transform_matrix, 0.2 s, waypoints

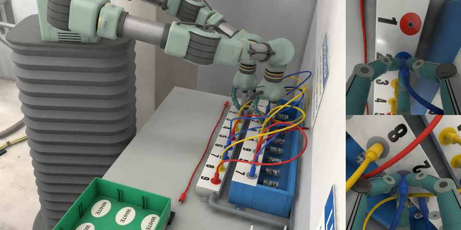R 655 -152 102, 1 0 -100, -9 100 0, 7, tips 0 -12 145, 10 6 144, -10 4 144. L 604 -11 62, 2 0 -100, 94 35 2, 8, tips 0 13 146, 10 -6 145, -10 -5 145. Base. Camera 317 -1181 730, 2 85 -52, 100 0 4
right matrix: -0.996 -0.092 0.015 0.655 -0.092 0.996 0.002 -0.152 -0.015 0.000 -1.000 0.102; gripper: 0.007; thumb: 0.000 -0.012 0.145; index: 0.010 0.006 0.144; middle: -0.010 0.004 0.144
left matrix: -0.352 0.936 0.018 0.604 0.936 0.353 -0.004 -0.011 -0.011 0.015 -1.000 0.062; gripper: 0.008; thumb: 0.000 0.013 0.146; index: 0.010 -0.006 0.145; middle: -0.010 -0.005 0.145
base: 0.000 0.000 0.000

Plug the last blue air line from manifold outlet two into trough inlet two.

right matrix: -0.996 -0.092 0.010 0.654 -0.092 0.996 0.002 -0.152 -0.010 0.001 -1.000 0.101; gripper: 0.011; thumb: 0.000 0.008 0.133; index: -0.013 -0.009 0.127; middle: 0.015 -0.009 0.126
left matrix: -0.353 0.935 0.018 0.602 0.935 0.354 -0.004 -0.010 -0.010 0.016 -1.000 0.052; gripper: 0.007; thumb: 0.000 -0.006 0.134; index: -0.013 0.008 0.128; middle: 0.014 0.008 0.128
